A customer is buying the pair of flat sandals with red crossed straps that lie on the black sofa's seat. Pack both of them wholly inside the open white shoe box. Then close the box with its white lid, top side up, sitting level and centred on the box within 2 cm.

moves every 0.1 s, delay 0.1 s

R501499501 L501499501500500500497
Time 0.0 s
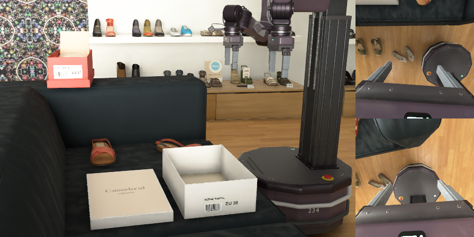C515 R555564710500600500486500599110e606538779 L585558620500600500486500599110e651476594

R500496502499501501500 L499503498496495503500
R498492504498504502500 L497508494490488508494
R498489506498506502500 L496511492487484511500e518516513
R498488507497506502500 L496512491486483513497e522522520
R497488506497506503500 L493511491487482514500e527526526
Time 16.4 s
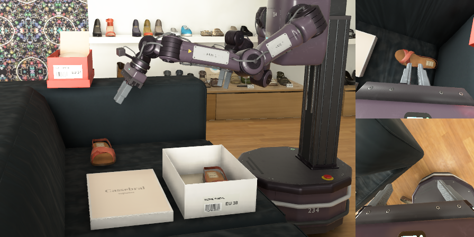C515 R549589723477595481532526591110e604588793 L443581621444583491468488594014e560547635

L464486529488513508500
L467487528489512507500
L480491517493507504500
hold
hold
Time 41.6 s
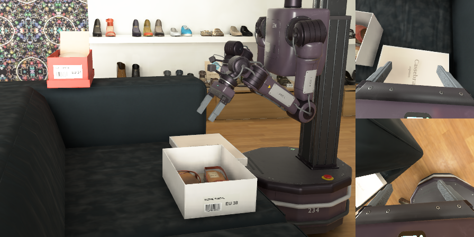C515 R549600723478595481532526591110e604599792 L524598630443580483473502596110e629601672

L524513506480516508500e590481454
L519511507482514507500e582468436
L518513508482513507469e566460448
L521515508478514507500e554459472
L525515506474514508487e546460488
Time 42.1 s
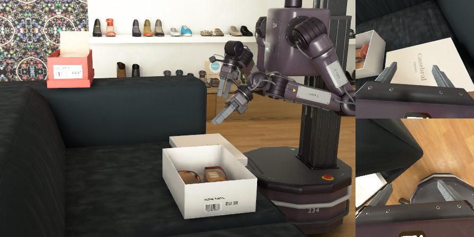C515 R549600723478595481532526591110e604599792 L535606633427564476496532595079e663588649

L527515505472512508500e537464498
L527515506471511507490
L527515507470510507500
L526515507469508507489
L523515506469506506500
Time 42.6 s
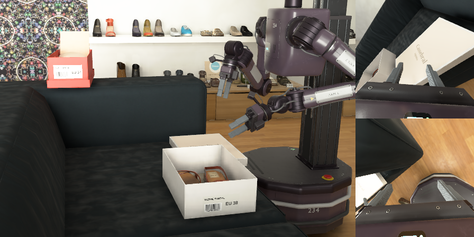C515 R549600723478595481532526591110e604599792 L549615636413537468508575565055e682569646

L517515506470506506500
L507517504474508505500
L497520502478510504500
L490521499480510504500
L488519499482508504500
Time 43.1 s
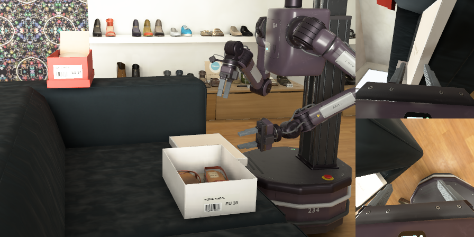C515 R549600723477595481532526591110e604599792 L555626638405507471503599514044e678574644

L493511500489505502500
L498503500
L500500500500500500500
hold
L499499500
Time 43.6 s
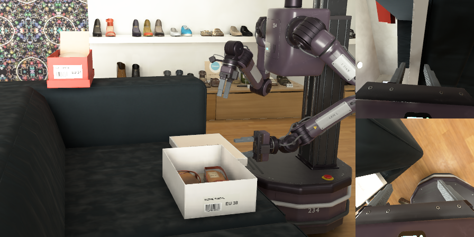C515 R549600723477595481532526591110e604599792 L553630638403500476500600500044e674577643

L494499498
L490499497500500500497
L493500497
hold
L500499500
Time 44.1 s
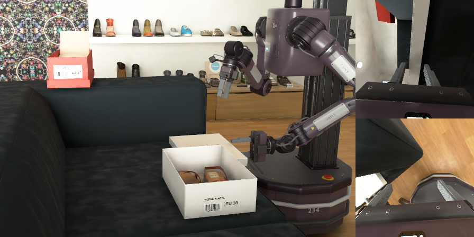C515 R549600723478595481532526591110e604599792 L549630637403500476500600500044e673578642

L500499501500500500475
hold
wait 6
L500500500
hold
hold
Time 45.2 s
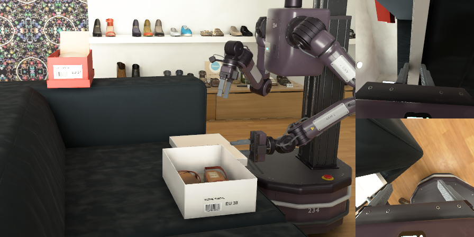C515 R549600723477595481532526591110e604599792 L549630637403500476500600500027e673578642

L500488500
L500475499
L500464498
L501459496
L501456495
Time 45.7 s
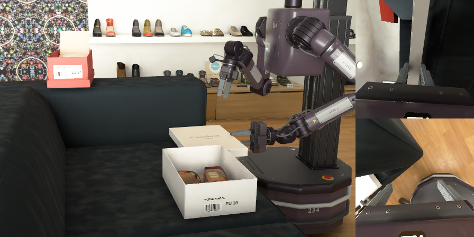C515 R549600723478595481532526591110e604599792 L549619636403501476501600501027e676574639

L500457494
L499460490
L499465483
L499476473
L499488464499500500500
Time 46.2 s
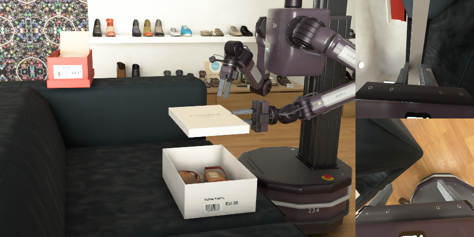C515 R549600723477595481532526591110e604599792 L548598629403501477501600501027e680562631

L498496455499500499500
L498499450500500498500
L498500448e497494490
L498501448499499499500e499507504
L498500448499499499500e499516512
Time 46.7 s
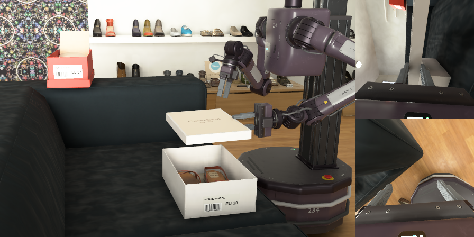C515 R549600723477595481532526591110e604599792 L546597600403503477503600500027e679557623

L499500448499500498500e495520511
L499501448500500498500e490523507
L498501448500500498500e486519498
L498500449
L498500448499499499500
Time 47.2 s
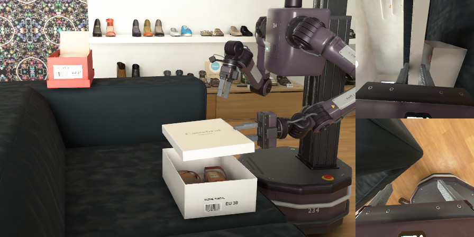C515 R549600723477595481532526591110e604599792 L543598573403506478506600499027e675566626

L498501448499499498500
L498500452500500498500
L499499472
L500498491
hold
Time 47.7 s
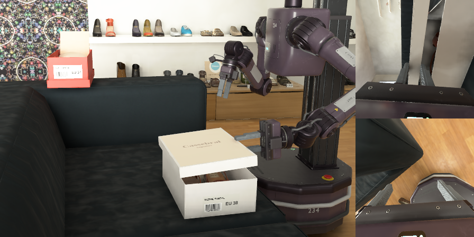C515 R549600723478595481532526591110e604599792 L542599551403508477509600499027e664565614

hold
hold
hold
L501499502
hold
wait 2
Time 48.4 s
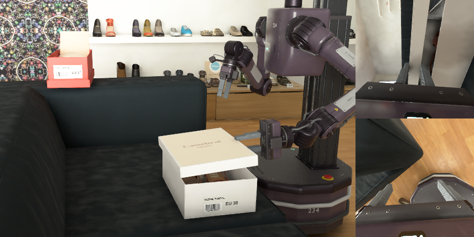C515 R549600723477595481532526591110e604599792 L542599551403508477509600499027e665565614

L500502501
L500505502
L500507502
L501508501
L503505500
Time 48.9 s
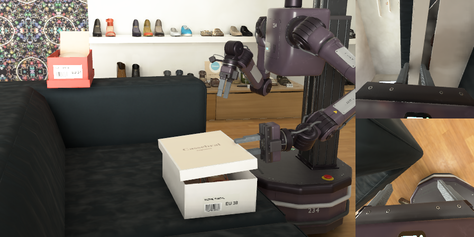C515 R549600723477595481532526591110e604599792 L542602552403508477509600499027e664566614

L505502499
L506501498
L506500499
L504503500
L501506500500500501500
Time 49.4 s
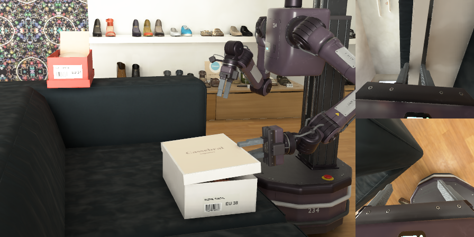C515 R549600723477595481532526591110e604599792 L544604551403508477508600499027e664567615

L501508501500500501500
L501508501500500502500
L501509501500500503500
L501510501500499504500
L501509501501499505500
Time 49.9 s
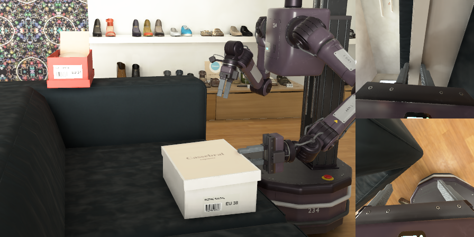C515 R549600723477595481532526591110e604599792 L544609551403503477504600499027e661571616

L501510501501500504500
L501505500500500503500
hold
hold
hold
hold
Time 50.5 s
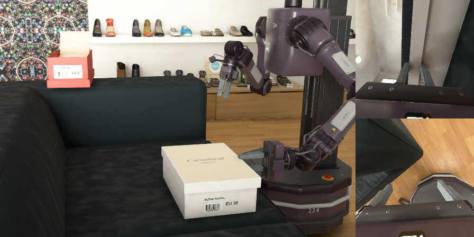C515 R549600723477595481532526591110e604599792 L544612551403500477499600500027e659574618

hold
hold
hold
L500498501500500500517
hold
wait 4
